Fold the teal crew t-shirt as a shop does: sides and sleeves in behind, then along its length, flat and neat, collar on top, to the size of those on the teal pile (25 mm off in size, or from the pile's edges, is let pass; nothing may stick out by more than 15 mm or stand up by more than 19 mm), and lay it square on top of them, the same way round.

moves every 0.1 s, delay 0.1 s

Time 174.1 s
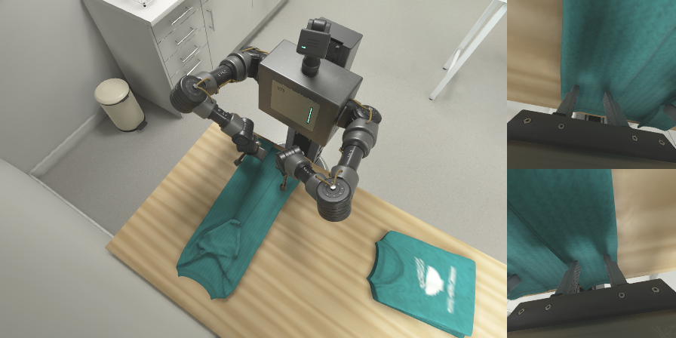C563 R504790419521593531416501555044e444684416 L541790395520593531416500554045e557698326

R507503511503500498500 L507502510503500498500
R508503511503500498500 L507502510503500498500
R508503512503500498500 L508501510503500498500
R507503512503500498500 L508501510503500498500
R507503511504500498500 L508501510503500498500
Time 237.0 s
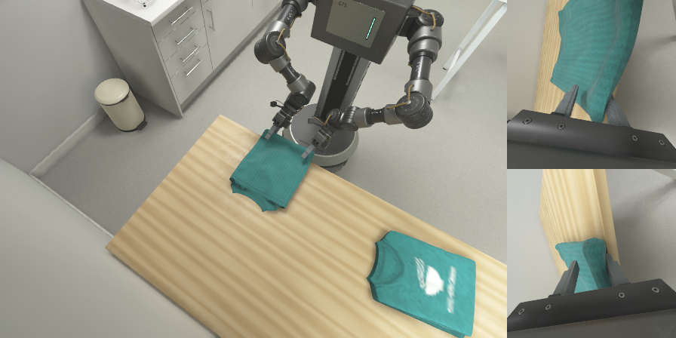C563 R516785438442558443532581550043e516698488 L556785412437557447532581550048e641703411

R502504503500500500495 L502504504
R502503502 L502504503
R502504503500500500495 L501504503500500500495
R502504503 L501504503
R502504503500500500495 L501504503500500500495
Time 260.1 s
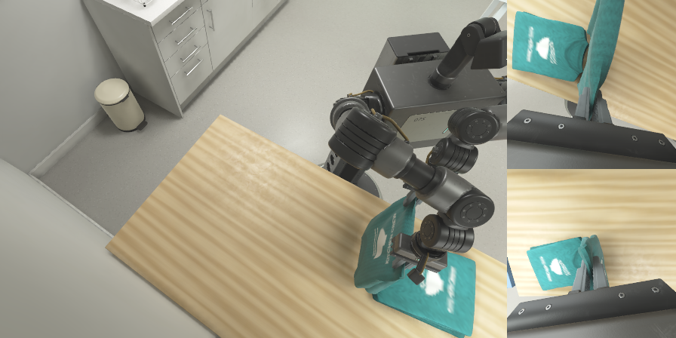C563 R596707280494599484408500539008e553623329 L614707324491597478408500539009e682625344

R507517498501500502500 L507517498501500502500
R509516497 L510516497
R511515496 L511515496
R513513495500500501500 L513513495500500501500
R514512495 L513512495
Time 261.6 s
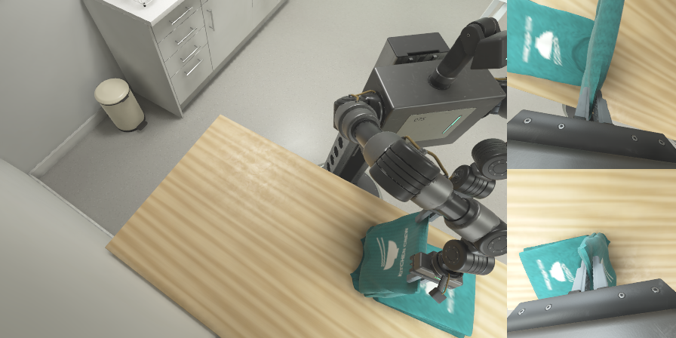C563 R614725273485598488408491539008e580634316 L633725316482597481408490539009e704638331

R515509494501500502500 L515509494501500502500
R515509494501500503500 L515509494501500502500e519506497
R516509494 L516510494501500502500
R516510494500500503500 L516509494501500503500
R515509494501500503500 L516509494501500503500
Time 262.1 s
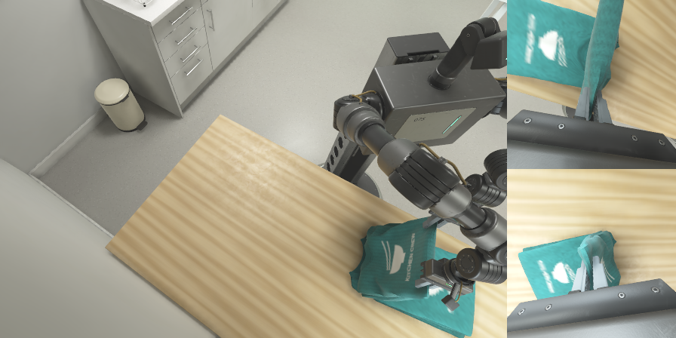C563 R622730269481598489409487539008e591640314 L640730313479596483409487538009e713642329

R515510494 L516510494501500503500
R515510494501500502500 L516510494501500502500
R515510494500500502500 L515510494501500502500
R515509495501500503500 L514509494501500502500
R514508495 L514509494501499503500
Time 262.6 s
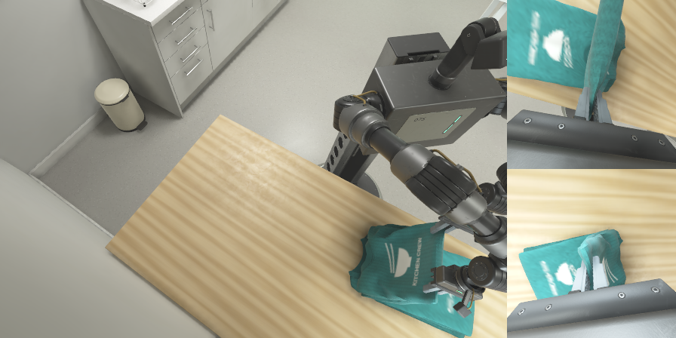C563 R629735266478597491409483539008e603646314 L647735310475596485409482538009e723648328

R513509495501499502500 L513508496
R511508495500499502500 L511508496501500502500
R510507496501500502500 L509506497
R508505497 L508506497501500502500
R507504498500500501500 L507505497
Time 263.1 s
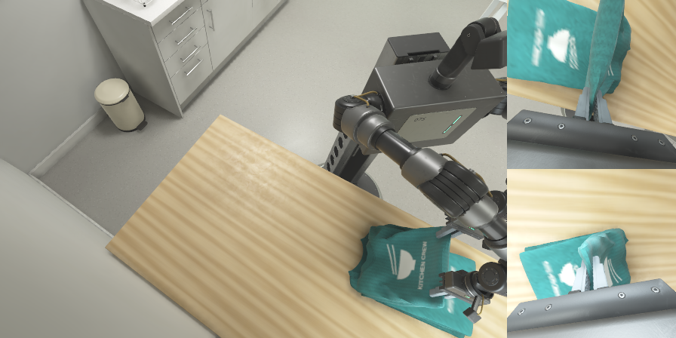C563 R634739264475596492410479538008e611651314 L653739308472595486410479538009e729651327

R505504498500500501500 L506504498
R504503499 L504502498500500501500
R503502499500500501500 L503501499
hold
hold
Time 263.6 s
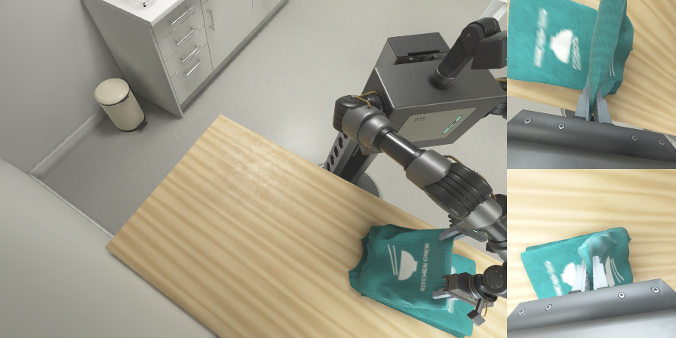C563 R637740263473596493410478538008e616655315 L655740307470595486410478538009e733654328

hold
hold
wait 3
L500500501
R498500501 L498500501 B501500501
R496500503 L497500503 B502500503
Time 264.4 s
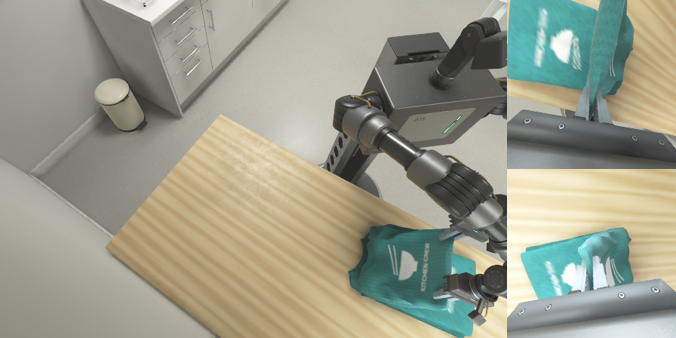C563 R637740263473596492410478538008e616655315 L655740307470595486410478538009e733654327

R496500504 L497500504500501500500 B504500506
R495500506501501500500 L497500505 B505500508
R494499507 L496500506 B506500510
R491500509501502501500 L493500507501501500500 B508500512
R488500510500502501500 L490500509501502500500 B509500514
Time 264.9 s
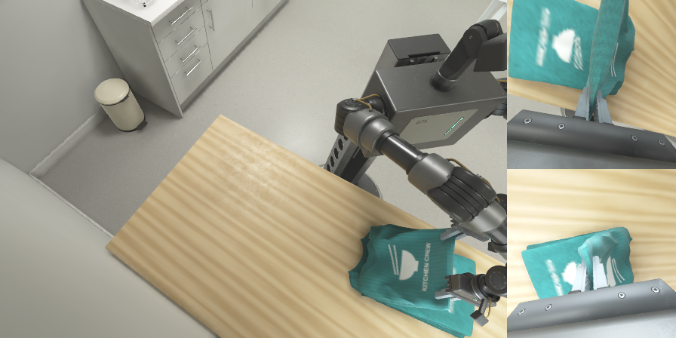C563 R639740263473596492410478536008e615653312 L657741307471595485410478536009e734653327

R485500511500503500500 L488500510500503500500 B510500515
R482500512500503500500 L487500511500503501500 B511500517
R480499514500503500500 L485499512500503501500e488496498 B513500519
R478500515500503500500 L484499512500503500500 B513500521
R477499515501504500500e473488496 L483499513500504500500 B514500522
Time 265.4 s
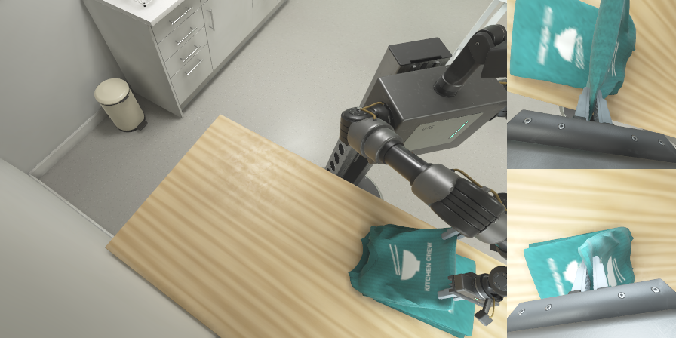C563 R641740263473596492409478535008e613649302 L658740307471594485409477535009e735653326

R474500516501504500500e473488497 L481500514500505500500 B515500522
R472499517500504500500e471489496 L479500514500505501500 B516500523
R471500517500505501500 L478500514501504500500 B516500524
R470500518501505501500 L477499514501504500500 B516500525
R470500518501505500500 L477499515500505500500 B516500525
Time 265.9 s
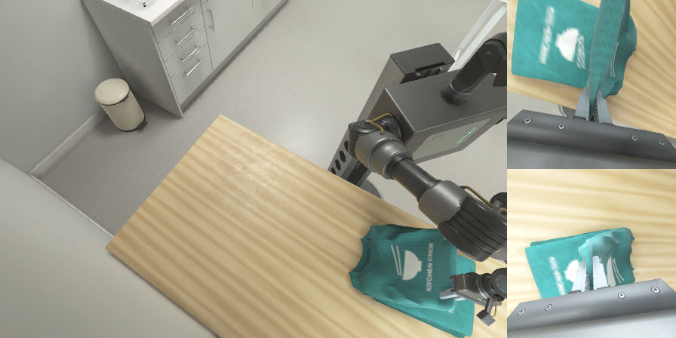C563 R642741263473596491409478535008e610643287 L659740307471595486409477534009e735651323

R468499518501505500500 L477500515500505501500 B517500525
R467499518500505500500 L476500516500506501500 B517501526
R468500517500505501500 L477500514500506500500 B516501525
R468500518500505501500 L476500515500506500500 B516500524
R467499517501506501500 L476499514500505500500 B516500522
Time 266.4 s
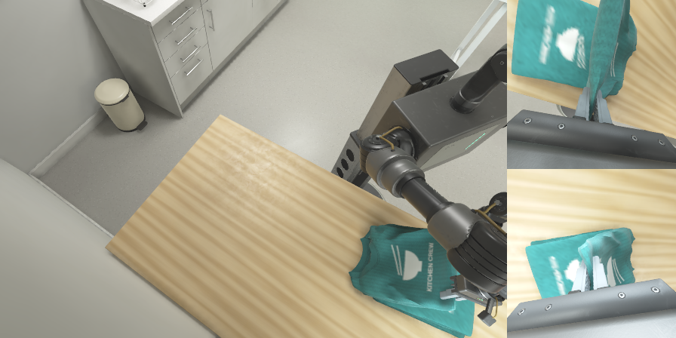C563 R643741263473596491409478534008e609641276 L659740307471595485409477534009e736651321

R467499517501506500500e472495499 L476500514500505500500 B515500523
R469500516501505500500e474495500 L477499513500505500500 B515500523
R472500515500505500500 L479500512500505501500 B514500521
R474499514500505500500 L480499512500504501500 B513500519
R475499514500505501500 L481500511500504500500 B511500518
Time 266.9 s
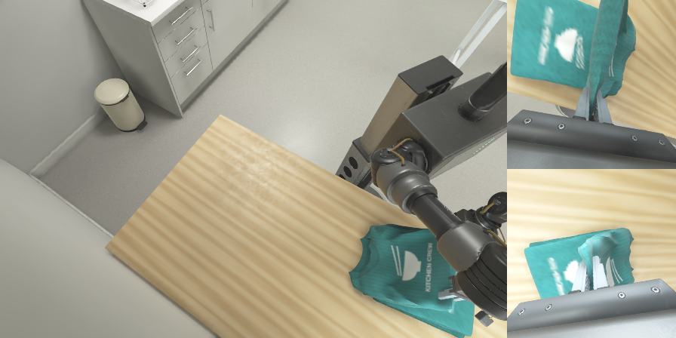C563 R641741263474596492409478535008e609639263 L658740307471594485409477535009e735651318

R475499513501504501500 L482500510500504500500 B511500516
R477500511501504500500 L483500508500504500500 B510500514
R479500509500503500500 L485500507501504501500 B508500512
R482500508500503501500 L488500506501503500500e488496499 B507500511
R484499508500503501500 L489499506500503500500e489496499 B506500508
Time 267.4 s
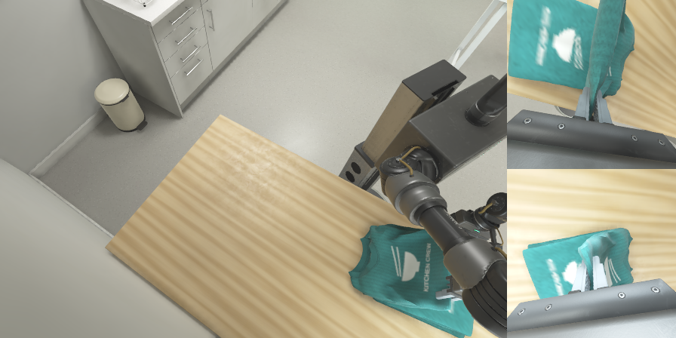C563 R639741263473596492409478536008e609639256 L656741307471595486410477536009e733650317

R488499506 L491499505 B504500506
R490500504500502500500 L493499503500502501500 B502500504
R492500503 L495500502500502501500
R494500502500502500500 L496499500
R495499501 L497500500500501500500
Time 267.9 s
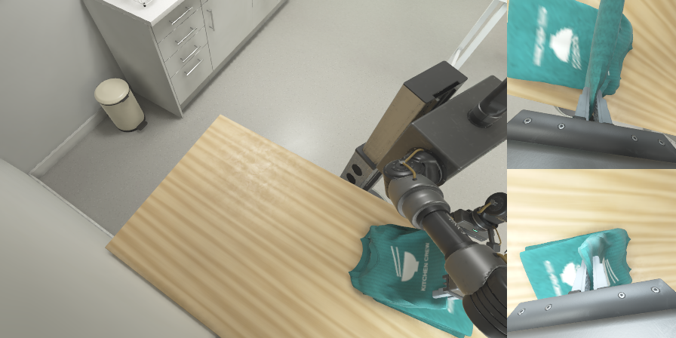C563 R637741264473596492410478538008e608639254 L655741307470594486410477538009e732650317

R497499500
hold
R500500500
hold
hold
hold
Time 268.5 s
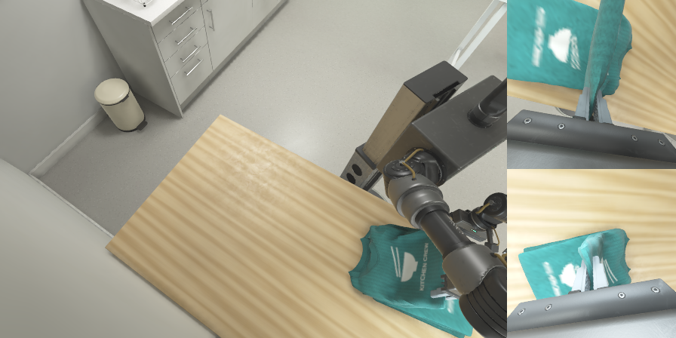C563 R636740264473596493410478538008e606639254 L654741307470595486410477538009e731650317

hold
R502501499 L501501500
R505502499500499501500 L503502499500500501500
R507504498500499502500 L506504498
R509505497 L509505497501500502500
R512507495501500502500 L512507496501500502500
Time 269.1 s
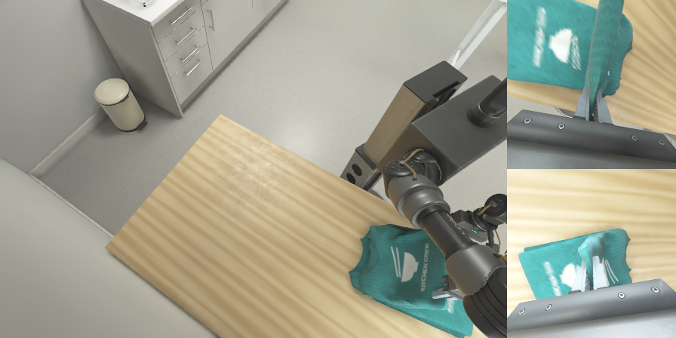C563 R638742263472596493410476538008e610640253 L656742307469594487411476538009e734651316

R514508494501500502500 L514509495501499503500
R515510494501500503500 L516510494501500503500
R517511494501500503500 L517512493501500503500
R518512494501500503500 L517512493501500503500
R518513493501500503500 L517513493501500503500
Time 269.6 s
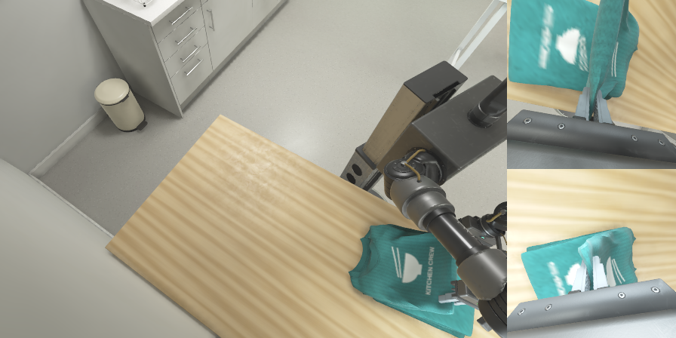C563 R644746260468595494411472537008e618643252 L663746304466593488412472538009e742657317

R517513493501500503500 L517513493501500503500
R516513493501500503500 L517513493501500503500
R516514493502500503500 L517513493502500503500
R517514494502500503500 L517514494502500503500
R517514494501500503500 L516514494501500503500
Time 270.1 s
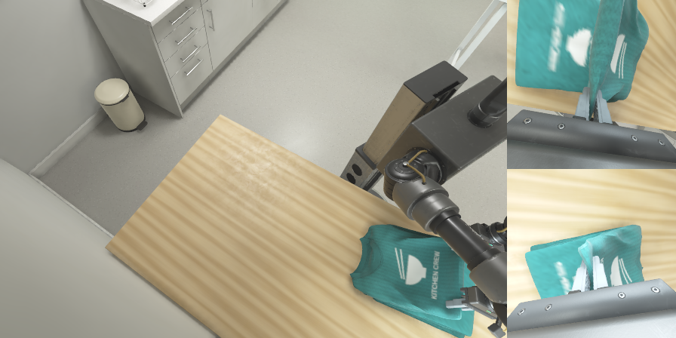C563 R652753257463593497413467537008e629650252 L671753300461592490413467537009e753665318

R516514494501500503500 L516515494501500504500
R515514494501500503500 L515514494501500504500
R515515494501500503500 L516515494502499504500
R516515493501499503500 L516515493
R516516493501499503500 L516516494501500503500
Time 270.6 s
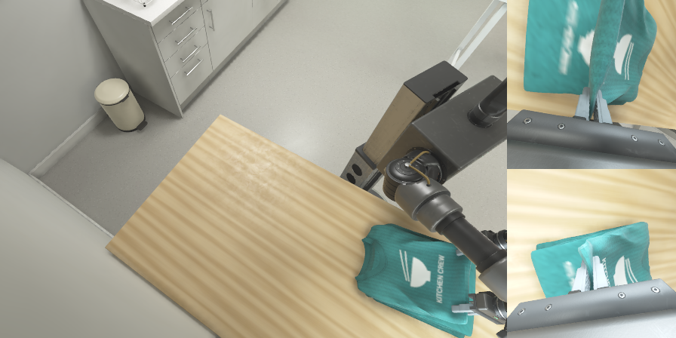C563 R661761253458591499415461536008e643659253 L679761297456589493415461536009e764675321

R515515494501500504500e526514508 L516516493501500504500e513513508
R514516494501500504500 L514516494502500504500e514513507
R514514495501500503500 L514514494502500504500
R512513495501500503500 L512513496501500503500
R510511496501500502500 L510511496501500503500
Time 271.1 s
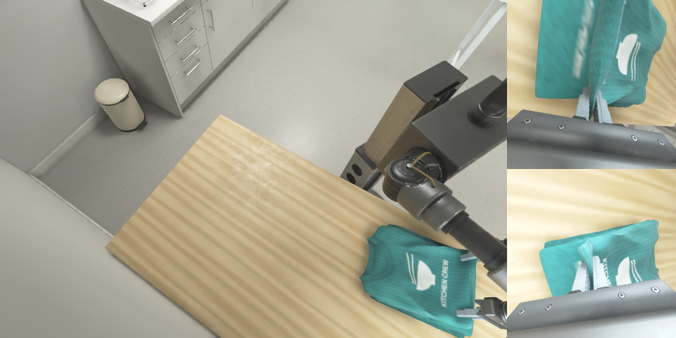C563 R668768250453588501418456535008e654666257 L686768294451587495418455535009e771682325

R508510497501500502500 L507509497
R506507498 L506506498
R504504499500500501500 L504504499500500501500
R502501499 L502502499
hold
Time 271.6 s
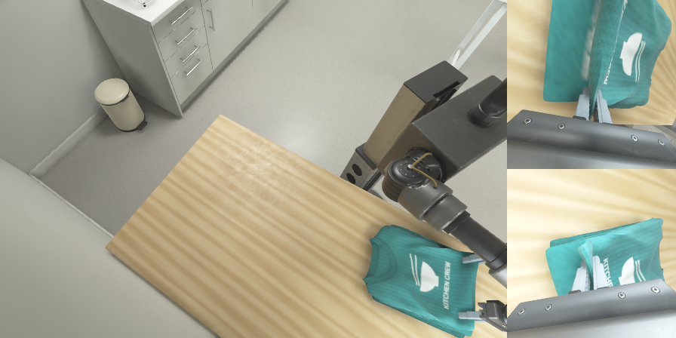C563 R670771249451587502419454535008e658670259 L689771293449586495419453535009e773685326

R500500500
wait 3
R500500500
hold
hold
R501501499501500501500 L501501499
R503502498 L502502498501500501500
R505504498501500502500 L504504497501500502500
R506506498 L506506498501500502500
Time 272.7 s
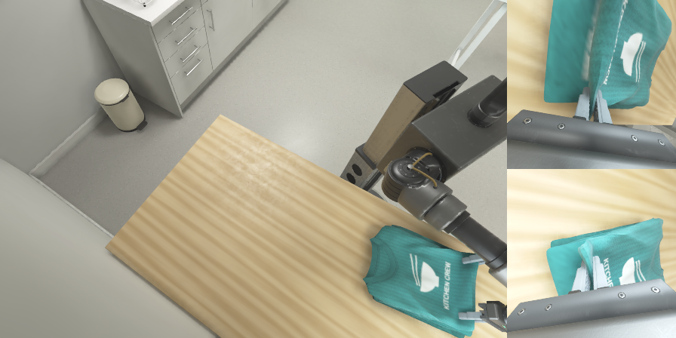C563 R671772249450587502419453534008e660672260 L689772292448585496419453535009e773686326

R507507497501500502500 L508507498501500502500
R507507496501500503500 L508507497501500503500
R507507497501500503500 L508507496
R508508497501499503500 L508508497501500503500
R508507497 L508508497501500503500
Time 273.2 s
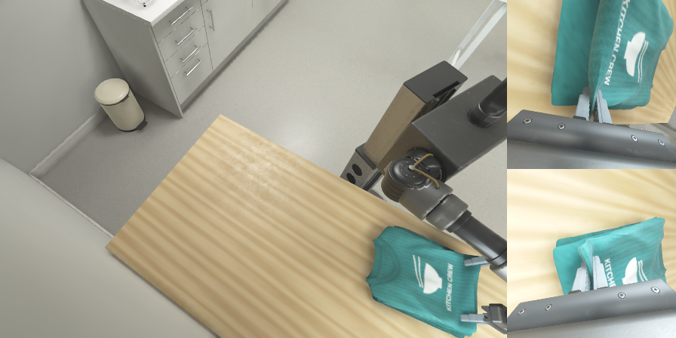C563 R674775247447585504421449534008e667678264 L693775291445584497421449534009e775689328

R508508497501500503500 L508507497501500503500
R508506496500500503500 L508506497501499503500
R508507497501500503500 L507506497
R506505498 L506506498501500502500
R504505499501500501500 L504505498
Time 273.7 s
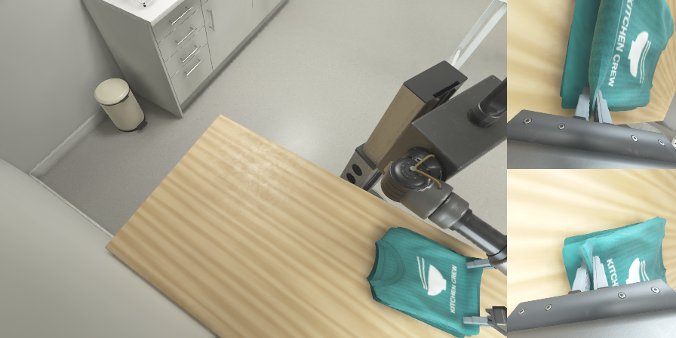C563 R678778246443582505423445533008e674687270 L696778290441581498423445533009e777693330

hold
hold
L502502499500500500505
hold
L502502499
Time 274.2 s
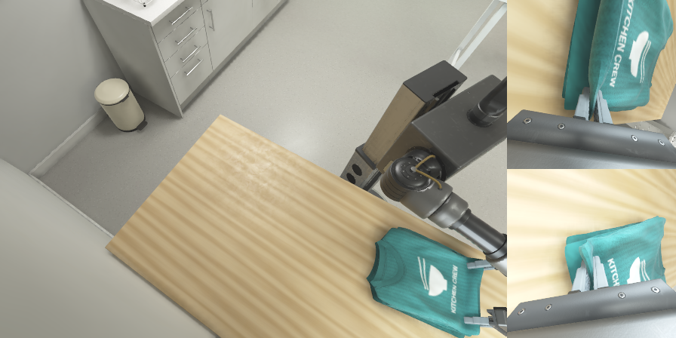C563 R678779246442581505424444532008e675689271 L696779289440580499425443533010e778694330

hold
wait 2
R501500500500500499508 L501499500500500498510
R500497500500500499516 L500497500500500498514
R500496499 L499496500
R499496499500500500516 L499496500500500500513
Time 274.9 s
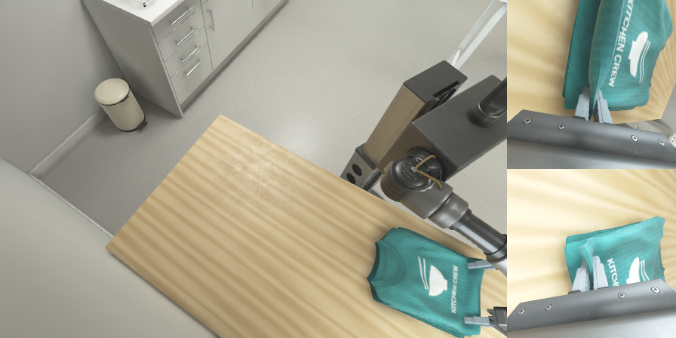C563 R678778246442582505424444532013e674688270 L697778289440580499424444532016e778693330

R499496500 L499495500
R500496501 L500496500
R504498499499500498500 L503498499499500498500
R507499497498500496500 L507500498498500496500
R510500496498500494500 L510500496498500494500
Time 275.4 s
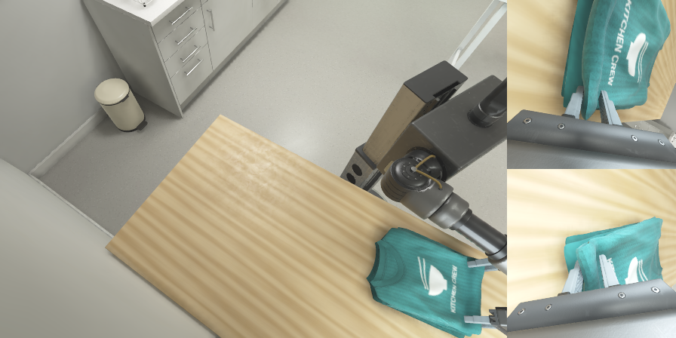C563 R679777245444582505423445533029e673686269 L697777289441581498423445533029e778691330

R511501495497500493500 L511500495497500493500
R512501495497500492500 L512501494497500492500
R513501494496500491500 L513502495496500491500
R514501494496500490500 L514501495496500489500
R514501494495500488500 L514500495495500488500
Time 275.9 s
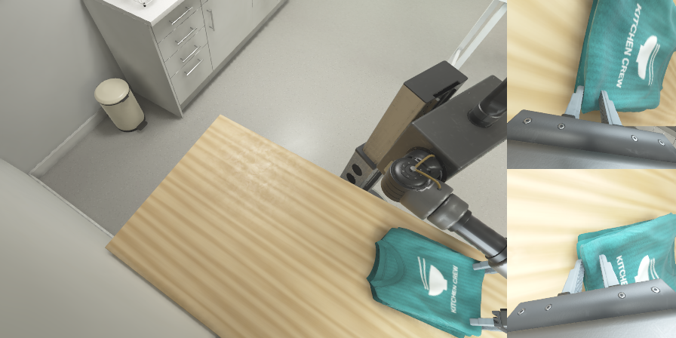C563 R685777243454589500417457535029e669682265 L703777287452587494417457535029e776686329

R513499495495500488500 L513499494495500488500
R511497495495500488500 L511498495495500488500
R509495496495500488500 L509495496495500488500
R507491497495500487500 L508491497495500488500
R505485498496500488500 L505486498495500489500
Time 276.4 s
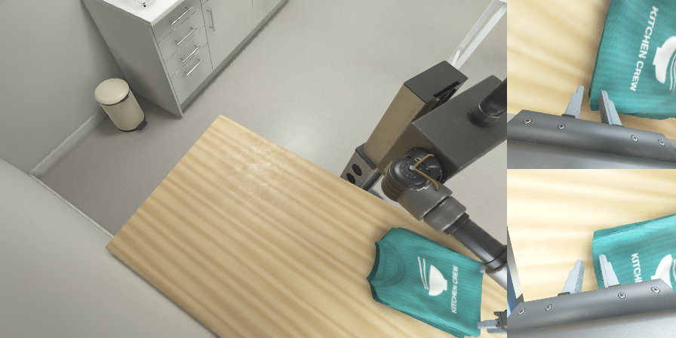C563 R690776241470595493411475538029e660677259 L708776284468594487411475538029e773680327

R502481500496500490503 L502481499496500489503e484473493
R498476501496500491500 L497477502496500491500e481471493
R494474504497500492504 L493474503497500492505
R487471505498500493500 L488472506497500493500
R482470507498500493505 L482470507498500493505
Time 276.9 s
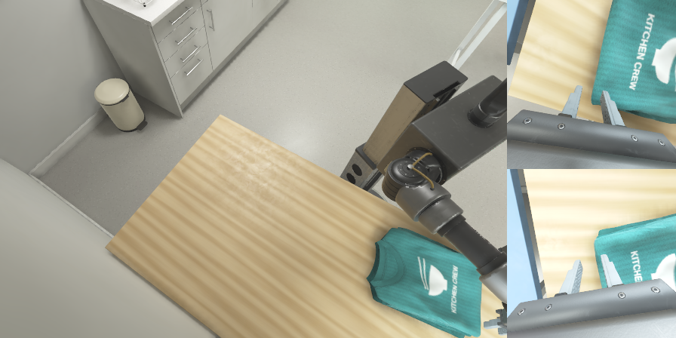C563 R690766241488598486408495539035e644665252 L708766285485597480408494539035e764665323

R477471509e466474494 L477471510
R475474510499500498500 L475473510
R477479510 L477478510500500499500
R482484509 L482484508
R489492505 L489492505500500500500
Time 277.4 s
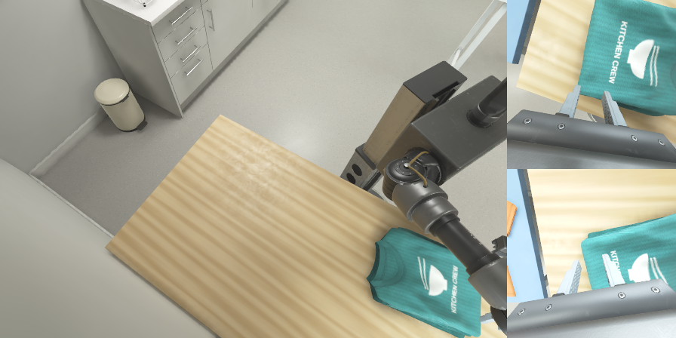C563 R679753245494598483408501539040e630655250 L698753289491597478408500539040e754654322

hold
R499500500
R500500500
hold
hold
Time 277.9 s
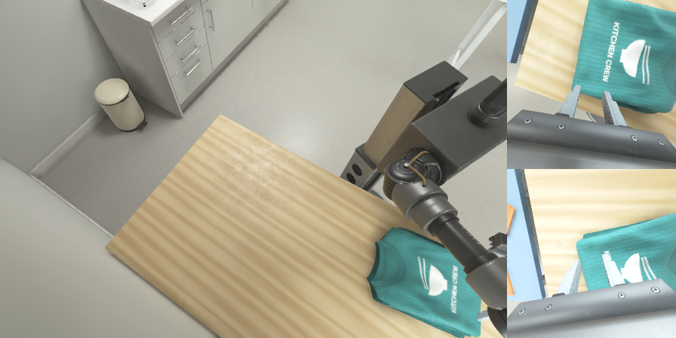C563 R677752246493598484408500539040e629654250 L696752290490597478408500539040e753654322

R497500501 L498500504
R493500502501500500500 L497500508501500500500
R488500503 L494500514502500499500
R483500504502500499500 L492500519503500499500
R479500505 L489500523503500498500
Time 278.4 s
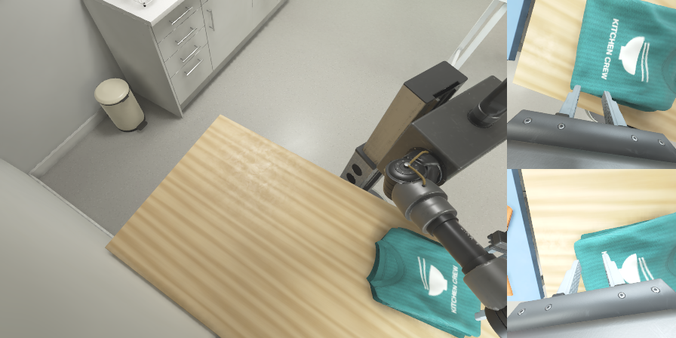C563 R674752247494599485408500539040e625654249 L694752293491597479408500539040e751653321

R476500506502500499500 L489499525503500498500
R476500507 L489499526503500498500e485492497
R476500507502500500500 L489500526503500499500e485493497
R476500507502500500500 L489501527504500499500e484494497
R475500506502500499500 L489500527504500499500
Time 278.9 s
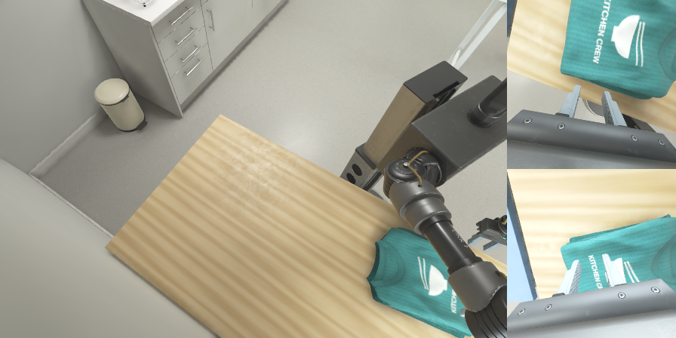C563 R664752250495599487408500539040e616654247 L690752304493598483408500539040e746651320

R476500506502500499500 L488500527504500499500
R476499506502500499500 L488499526503500499500
R478500506502500500500 L489500525503500498500
R480500505502500500500e479498501 L491500522503500498500
R485500504 L493500517503500499500
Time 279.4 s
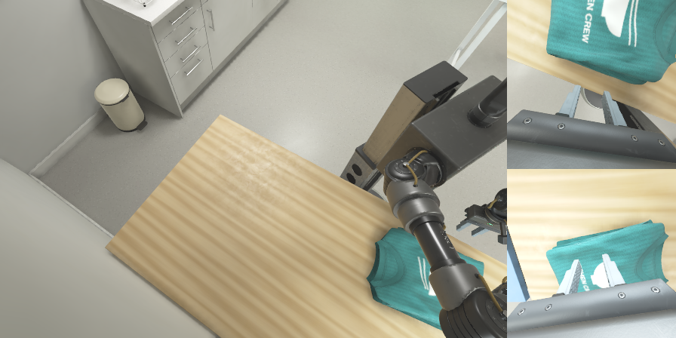C563 R653752252496599490408501539040e603655247 L684752317495599489408500539040e738649319

R489499503501500500500 L496500512
L498500506
R499500501
hold
hold
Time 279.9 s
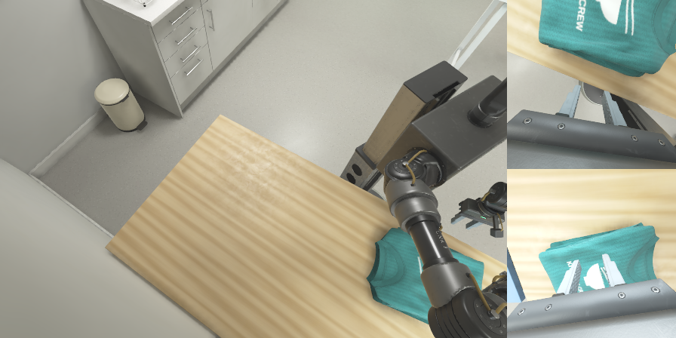C563 R648752254496600492408500539040e598654247 L682752322496600491408500539040e734648318

hold
hold
Le503506498
Le507515495
R500500500 Le510522493
R496500502 L496500502
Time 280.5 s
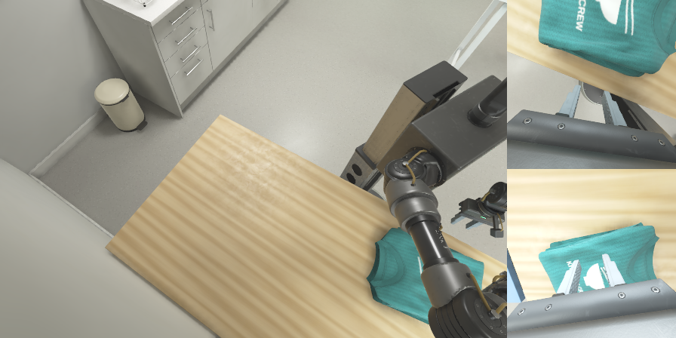C563 R648752254496600492408500539040e599654247 L682752322496600492408500539040e737653316

R491500504 L491500504
R484500507 L484500507
R479500508 L480500509
R477500509 L477500510
R478499509 L477500509
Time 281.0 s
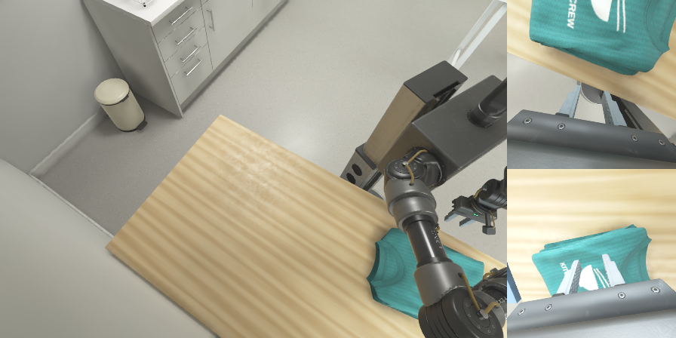C563 R642752256497600492408500539040e594654247 L676752325496600492408500539040e731654315

R481499508 L481500508
R484500507 L485500507
R490500505 L491499505
L496500502
hold
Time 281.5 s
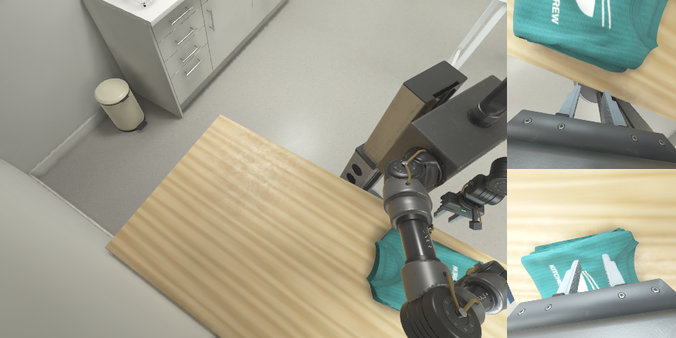C563 R634752260497600492408500539040e585655248 L668752328497600492408500539040e720654314

hold
hold
hold
R505501497
R512503494501500499505
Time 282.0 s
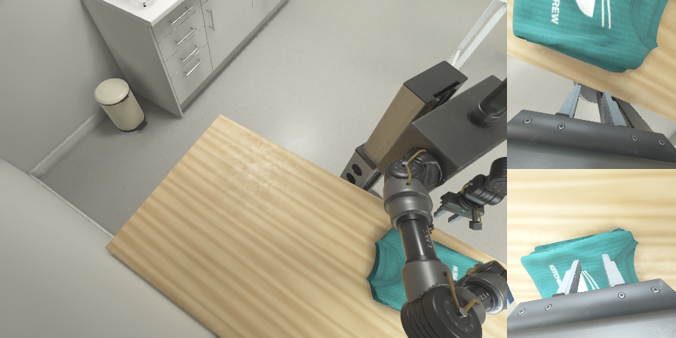C563 R635752259496600492408500539040e586655248 L668752328496600492408500539040e721654314

R521506490
R528509487501500499508e524503495
R532511485501500500500
R533513484502500499504
R531514485502500499500
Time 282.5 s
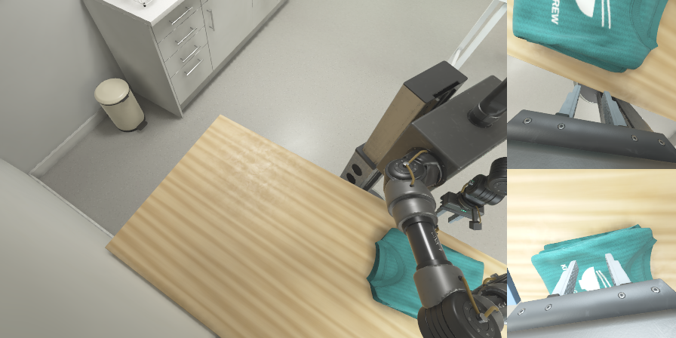C563 R648756253497600494408500539055e597658246 L668752328496600492408500539040e721654314

R527515486502500499505
R523517489
R519518491501500499505
R516519493501500498500
R513519494502500498504
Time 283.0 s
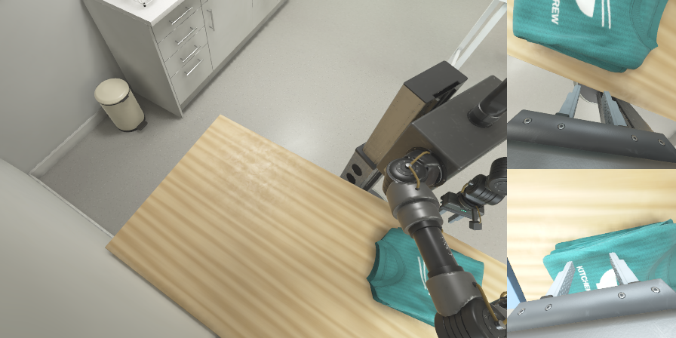C563 R658765248499600497408500539065e607665243 L668752328496600492408500539040e721654314

R509519496
R506518497501500499500
R503515499501500499500
R502510500
hold
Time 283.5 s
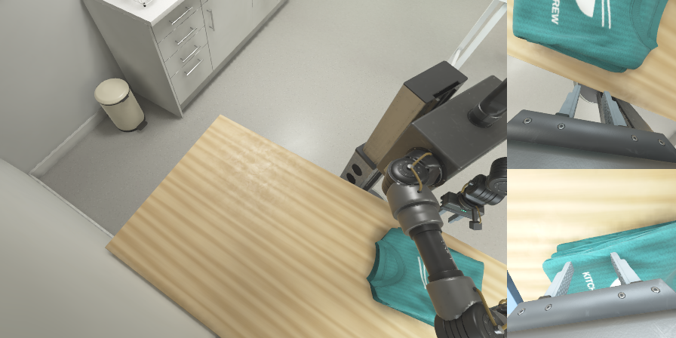C563 R661773246500600500408500539069e609671242 L668752328496600492408500539040e721654314

R500501500500500500500
R500500500
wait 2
R500501500
R500503500
R500504500
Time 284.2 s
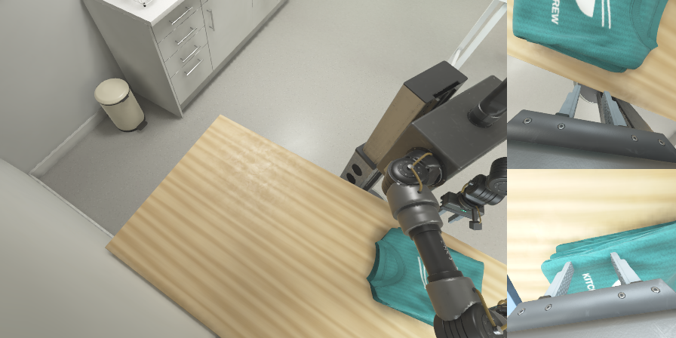C563 R661773246500600500408500539069e609672242 L668752328496600492408500539040e721654314

R500505501
R500505501
R500505500e502500500
R500505500
R500505500
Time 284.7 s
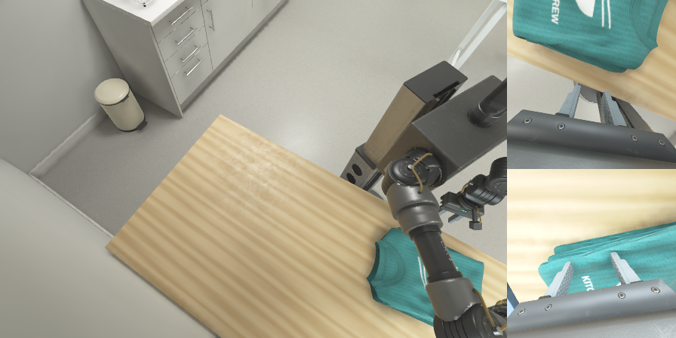C563 R661776246500600500408500539069e610673242 L668752328496600492408500539040e721654314

R500505501
R500505500
R500505500
R500505500
R501505500
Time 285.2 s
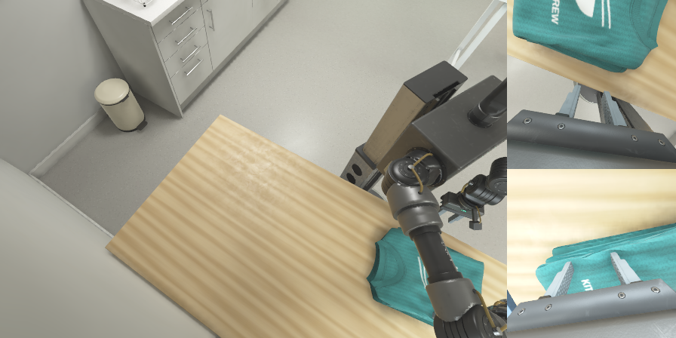C563 R661778246500600500408500539069e611674242 L668752328496600492408500539040e721654314

R500505500
R500506500
R500506500
R500507500
R500508500
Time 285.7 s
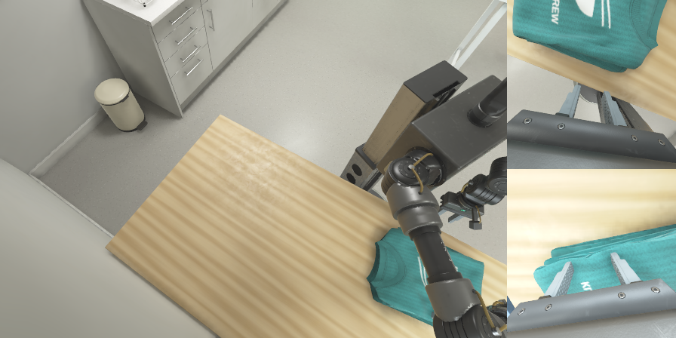C563 R661780246500600500408500539069e611676242 L668752328496600491408500539040e721654314

R500500499
R500500500
hold
hold
hold
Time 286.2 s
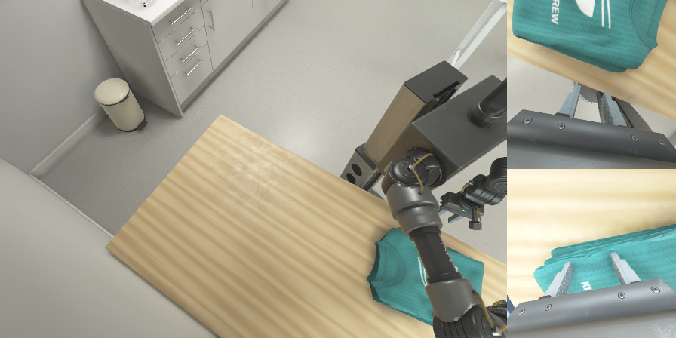C563 R661780246500600500408500539069e611676242 L668752328496600492408500539040e721654314

hold
hold
R500498500
R500494500
R499488501
R497485502
